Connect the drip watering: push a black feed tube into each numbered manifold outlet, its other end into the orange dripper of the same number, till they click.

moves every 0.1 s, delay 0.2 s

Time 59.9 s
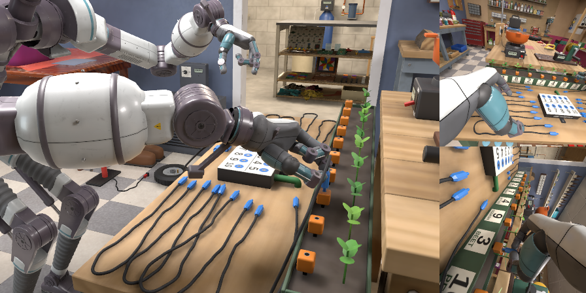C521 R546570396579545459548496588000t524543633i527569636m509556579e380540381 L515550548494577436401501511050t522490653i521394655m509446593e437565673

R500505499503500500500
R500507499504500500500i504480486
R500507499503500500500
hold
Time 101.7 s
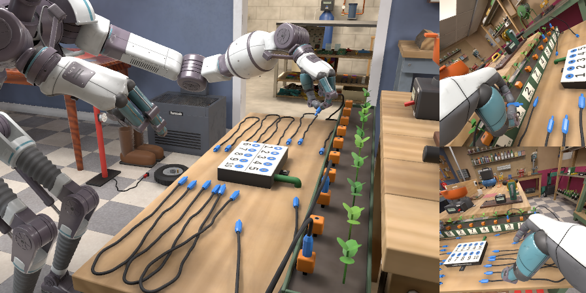C521 R463552413538577551581499441050t522510654i521606654m509555593e310528370 L573572510524595478462530588000t525458633i527432635m509444579e474567617

L507493510506508485500
L507494509506508484500
L508494510506507484500
L507494510506507484500
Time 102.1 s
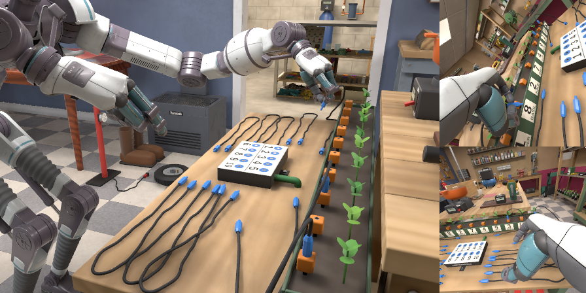C521 R463552413538577551581499441050t522510654i521606654m509555593e309528370 L577568514543588482479529593000t525458633i527432635m509444579e473565621

L508494511506507484500
L509494512506507485500
L510495512506507485500
L512496512505507484500
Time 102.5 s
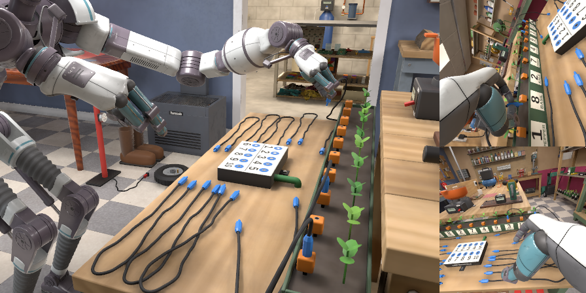C521 R463552413538577551581499441050t522510654i521606654m509555593e309528370 L581565519562577484495523597000t525458633i527432635m509444579e472565626

L516499512505507484500
L521502512505507485500
L524507508504505491500
L524510503502502496500
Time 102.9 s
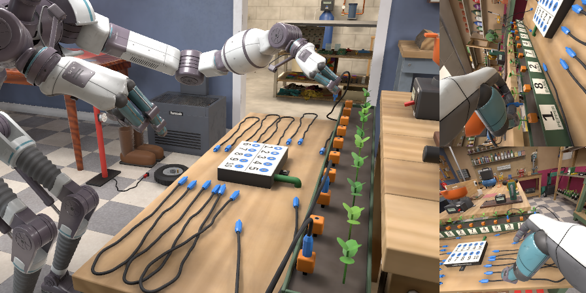C521 R463552413538577551581499441050t522510654i521606654m509555593e309528370 L587563524576562483510515598000t525458633i527432635m509444579e470565629

L516508500
Lt501493497i501507497
L500499501500499500500i501506497
Lt502494498
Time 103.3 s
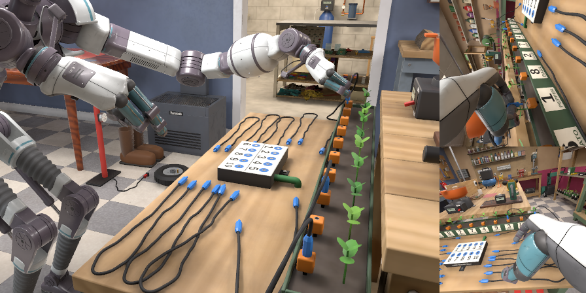C521 R463552413538577551581499441050t522510654i521606654m509555593e309528370 L597566526581556481516510598000t525458633i527432635m509444579e472565625

Li501505497
hold
hold
hold
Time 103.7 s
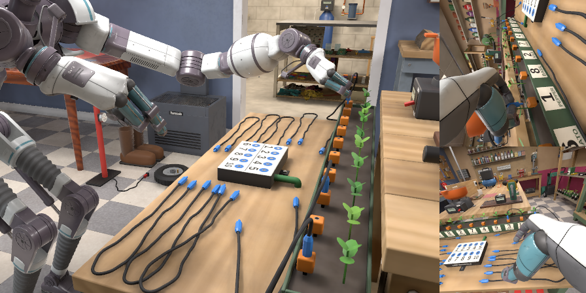C521 R463552413538577551581499441050t522510654i521606654m509555593e309528370 L597566526581556482515510598000t525458633i527432636m509444579e472565625

hold
hold
L500504499504503502500
L500507498507505503500
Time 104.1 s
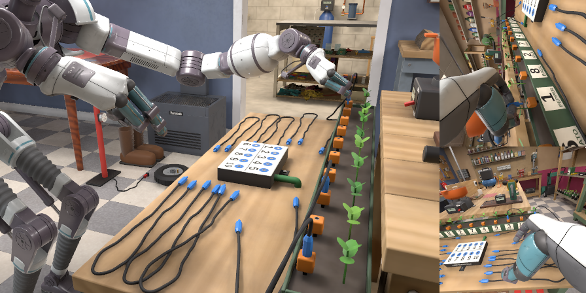C521 R463552413538577551581499441050t522510654i521606654m509555593e309528370 L597566526581556482515510598000t526458633i527432636m509444579e472565625

L501505498505504502500t501493497i501506497
Lt501494497
hold
hold
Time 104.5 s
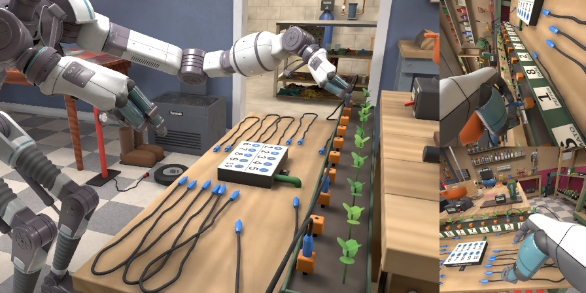C521 R463552413538577551581499441050t522510654i521606654m509555593e309528370 L597568525578559482520504598000t526458633i527432636m509444579e473563623

L500501500
L500502500499500499500
L500504501
L500504501
